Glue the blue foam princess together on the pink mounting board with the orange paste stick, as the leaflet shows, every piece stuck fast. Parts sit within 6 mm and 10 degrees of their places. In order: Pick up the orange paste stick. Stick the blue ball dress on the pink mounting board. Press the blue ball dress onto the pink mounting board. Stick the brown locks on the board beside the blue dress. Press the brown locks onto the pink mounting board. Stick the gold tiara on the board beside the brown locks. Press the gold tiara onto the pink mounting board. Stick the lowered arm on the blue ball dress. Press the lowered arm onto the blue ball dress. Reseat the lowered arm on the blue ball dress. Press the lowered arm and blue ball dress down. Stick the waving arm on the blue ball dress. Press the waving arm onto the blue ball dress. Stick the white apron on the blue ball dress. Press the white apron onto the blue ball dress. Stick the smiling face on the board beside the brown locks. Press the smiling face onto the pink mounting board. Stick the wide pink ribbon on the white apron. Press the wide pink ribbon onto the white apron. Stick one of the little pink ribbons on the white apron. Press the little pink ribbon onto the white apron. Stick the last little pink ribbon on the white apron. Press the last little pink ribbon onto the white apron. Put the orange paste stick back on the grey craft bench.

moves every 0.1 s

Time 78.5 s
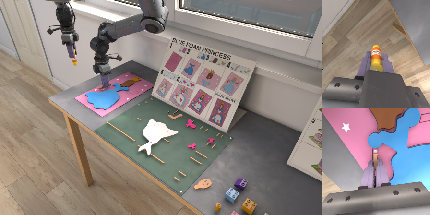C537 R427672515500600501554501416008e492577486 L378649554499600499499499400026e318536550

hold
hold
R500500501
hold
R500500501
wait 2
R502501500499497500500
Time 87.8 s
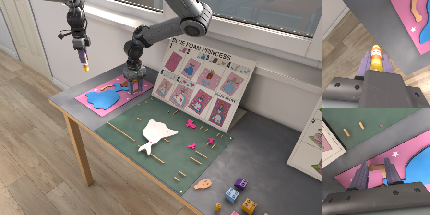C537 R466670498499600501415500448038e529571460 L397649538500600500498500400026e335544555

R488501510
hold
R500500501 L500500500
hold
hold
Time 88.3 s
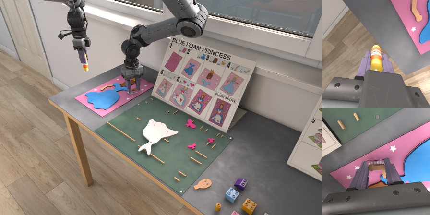C537 R464670500499600501414500448038e526573463 L398649537499600500498500400026e335544555

R500505499499500499500
R500510499
R499510499
R500508499500500500522
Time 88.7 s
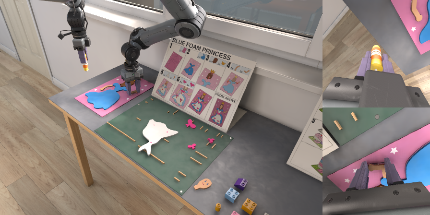C537 R464673499500600500414500448038e524574463 L398649537499600500498500400026e335544555

hold
R500501500
hold
hold
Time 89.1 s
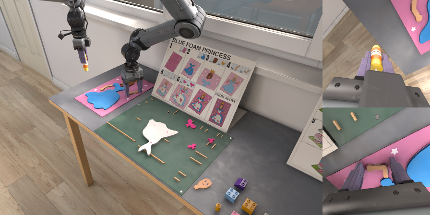C537 R464674499500600500415500448060e524574463 L398649537499600500498500400026e335544555

hold
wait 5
R501495501
R503491504
R508494511
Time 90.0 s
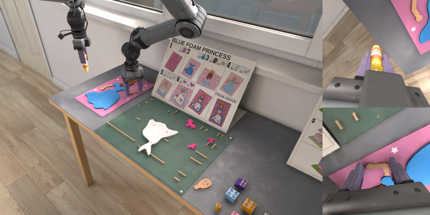C537 R465672500500600500415500448060e525573463 L398649537499600500498500400026e335544555

R512499516
R509504512
R503507504
R500505500
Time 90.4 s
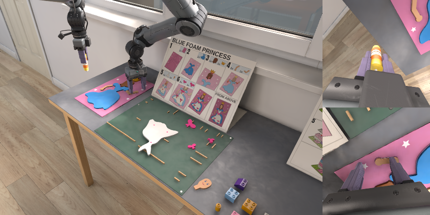C537 R468673505500600500415500448060e525572465 L398649537499600500498500400026e335544555

hold
hold
R500496499 L507500495
R500488497500501499493 L516501489
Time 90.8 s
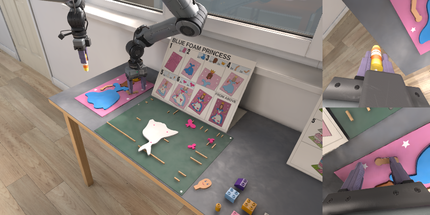C537 R468673505500600499415499448060e525572465 L398649537499600500498500400026e336545555

R503481489500504499500 L530503480
R506480479500507499500e514493487 L542503473
R508487462500512500500e518493475 L549504467
R510494450500517500500 L551504464500500499500
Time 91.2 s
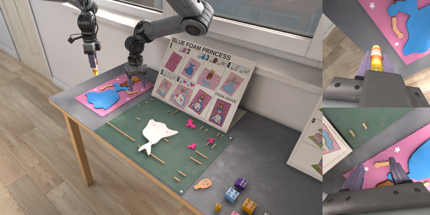C537 R470665495501600500409500458053e531570458 L415650526499600500498500400026e354552555

R511498443500519500500 L552504463
R511498442500519500500 L550505464e557515484
R512498443500520500500 L543507471
R512498443500520501500 L533509478
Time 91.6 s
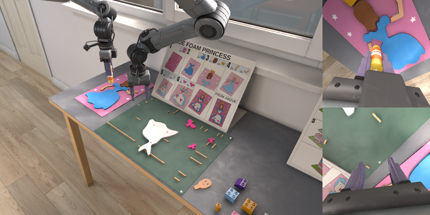C537 R474664473501600499402501482053e540564438 L435652512500600500498500400026e378559548

R510498442500519501500 L518513487
R511497443500519500500e516471463 L507515495
R511497444500519500500e514470467 L501510500
R512498444501520500500e509473470
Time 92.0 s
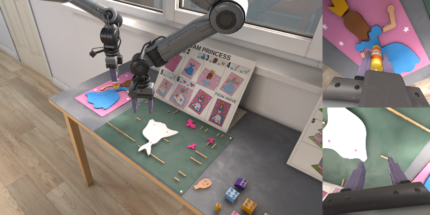C537 R480663445500600499401500516053e546552421 L442658507500600500498500400026e383563544

R512498443501520500500
R512498444501519500500
R511498448501518500500
R510498453500516500500
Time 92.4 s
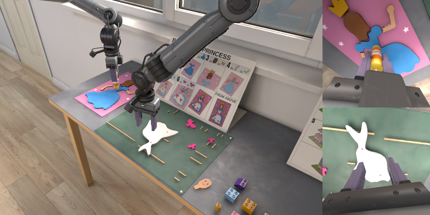C537 R485662420500600499410500544053e548543410 L442658507500600500498500400026e383563544

R508498465500512500500
R504499479501508500500
R502500491
R500500498500501500500
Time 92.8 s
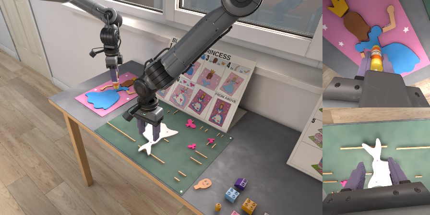C537 R487661409500600500417500555053e548541406 L442658507500600500498500400026e383563544

R500500500
hold
R500501500500500500486 L500500500
R500505500 L500502500
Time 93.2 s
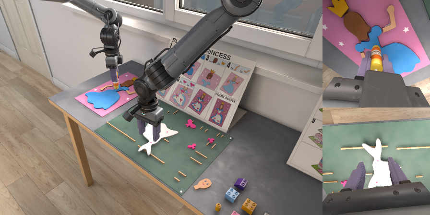C537 R487661409500600500417500556053e548541406 L442658507500600500498500400026e383563544

R500511501499500500500 L499504499
R500517502498500501500 L495503495
R500521502497500501500 L488503490
R500519500 L481503484
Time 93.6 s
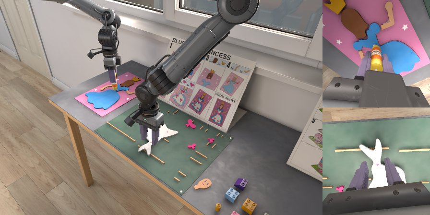C537 R488669410499600497417501556039e546545408 L439659505501600501498501400026e381563543

R499513499499500501500 L476503482
R499509498 L474503481
R500507499 L473503482e487504500
R499505499 L472503485
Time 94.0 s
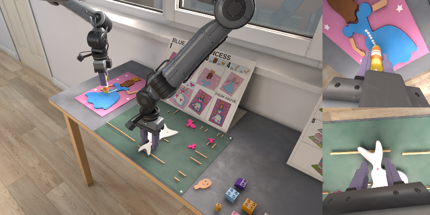C537 R488673410498600496417501556039e545548408 L429659497501600501498501400026e375565543

L471503489
L469503490
L470503490
L479503486
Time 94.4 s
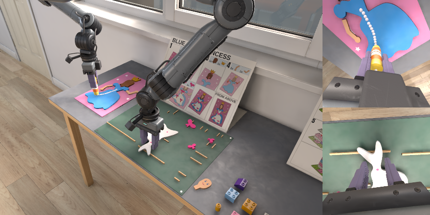C537 R487673410498600496417501556039e545548408 L418659493501600500498500400026e367566544

L490503481500500501500
L502503475
L510503472e521511486
L516503473e524510485
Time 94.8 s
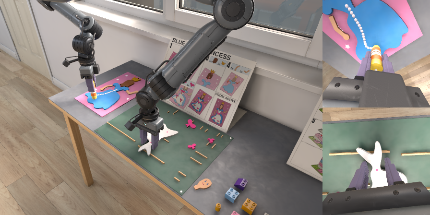C537 R487674410498600496417501556039e545548409 L419659484500600501498501400026e372570540

L520503476e523509484
L522503480
L524503485
L522503498
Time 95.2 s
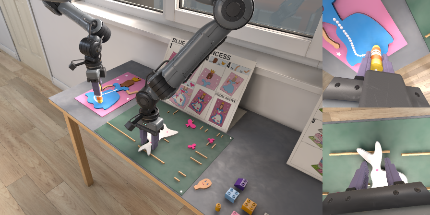C537 R487673410498600496417501556039e545548408 L428659477499600501498501400026e382573533

L521503512
L519503523
L515503528
L507503530
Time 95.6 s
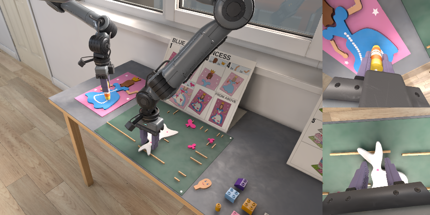C537 R488673410498600496417501556039e545548408 L435659486500600499498499400026e384571535

L499503530
L494503527e490490514
L493503522
L495503513
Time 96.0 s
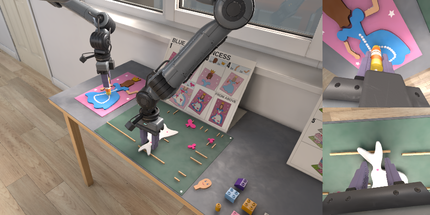C537 R488673410498600496417501556039e545548408 L434659495501600499498499400026e379567541

hold
hold
hold
R499500501500500500478
hold
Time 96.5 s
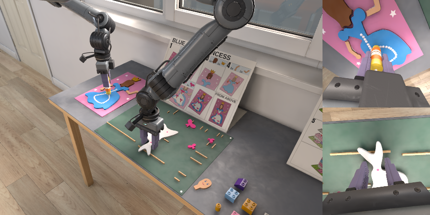C537 R488673410498600496417501555039e545548408 L434659495501600500498500400026e379567541

hold
hold
R500500500
hold
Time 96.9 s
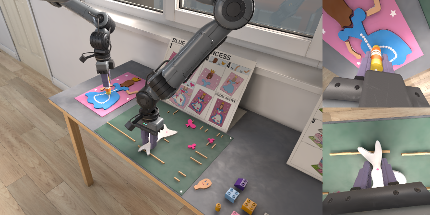C537 R487673410498600496417501556027e545548408 L434659495501600500498500400026e379567541

R500499500 L499501502
R500493500 L498495502
R500486501 L495488504
R501479501501500499504 L487486512
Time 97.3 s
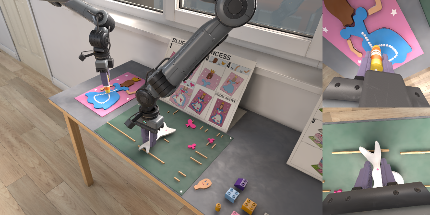C537 R487670410498600496417501555024e546546408 L433656496501600500498500400026e378566542

R500476503502499499500 L475489522
R496479508502494499504 L462492531
R492485516503488499500 L455495537
R484494530502476500500e500510510 L453496540e444476517
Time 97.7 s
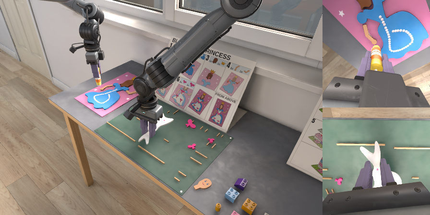C537 R486661413500600499412500548022e548541407 L418652509500600500498500400026e360560550

R478500542501464500500e497521519 L452495540500500501500
R474503549500457500500 L452495541
R473503550500455500500 L453496540
R473503550500455500500 L455496537
